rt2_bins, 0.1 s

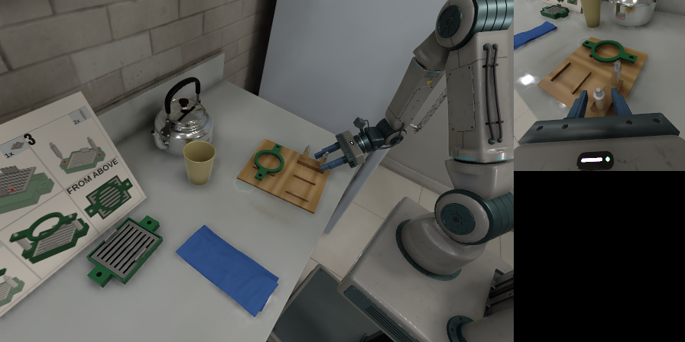R 424 -68 47, 49 65 -58, 80 -60 1, 44. Camera 228 601 646, 37 -58 -73, -73 -67 16

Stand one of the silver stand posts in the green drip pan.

0 128 128 127 128 128 128 247
